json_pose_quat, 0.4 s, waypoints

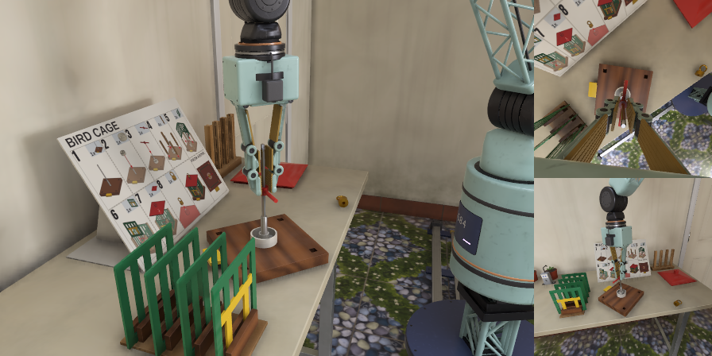R 733 261 164, -1 -1 -100, -93 -36 1, 19. Base. Camera 767 1031 475, -5 -93 -37, -100 6 -1
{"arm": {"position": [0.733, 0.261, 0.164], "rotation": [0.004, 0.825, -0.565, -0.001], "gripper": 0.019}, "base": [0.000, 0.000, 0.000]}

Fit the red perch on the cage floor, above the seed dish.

{"arm": {"position": [0.733, 0.261, 0.118], "rotation": [0.001, 0.825, -0.565, 0.001], "gripper": 0.000}}
